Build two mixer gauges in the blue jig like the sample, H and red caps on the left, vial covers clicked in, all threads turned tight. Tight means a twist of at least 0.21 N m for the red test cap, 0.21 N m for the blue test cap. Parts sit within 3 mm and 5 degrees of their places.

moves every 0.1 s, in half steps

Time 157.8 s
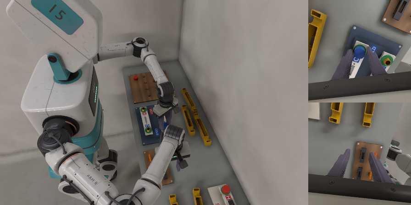C547 R514723360500600500402500479053e480648294 L511735429500600499432500427037e479656497

L500500502502388500500
L500500500500384500500
L500500500500384500500
L500500500500384500500
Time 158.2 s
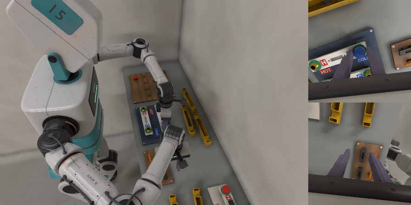C547 R514723360500600500402500479053e480648294 L511735430500600500512500401037e479657497

L500500500500384500500
L500500500500386500500
L500500500500386500500
L500500500500384500500
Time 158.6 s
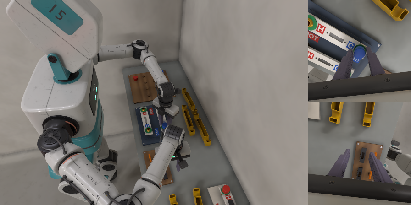C547 R514723360500600500402500479053e480648294 L511735430500600500585500447037e478659497

L500500500500384500500
L500502500500386500500e497504504
L500500500500386500500
L500498500500384500500
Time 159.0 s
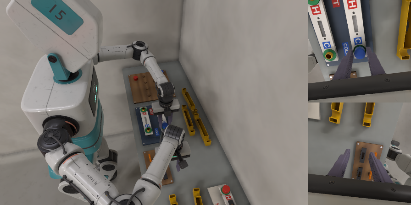C547 R514723360500600500402500479053e480648294 L511735430500600500595500532037e478661497

L500500500500384500500
L500502500500386500500
L500500500500386500500
L500500500500384500500
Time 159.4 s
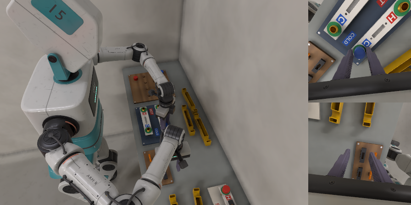C547 R514723360500600500402500479053e480648294 L511735430500600499535501594037e477664497

L500500500502384500500
L500500500502386500500
L500500500500386500500
L500500500500384500500
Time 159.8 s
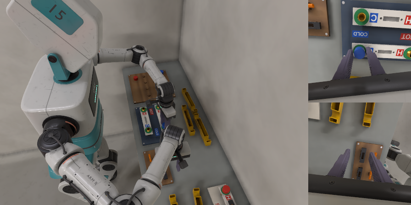C547 R514723360500600500402500479053e480648294 L511735430500600500450500587037e477667497

L500500500500384500500
L500500500500386500463
L500500500502386500500
L500502500502392500500
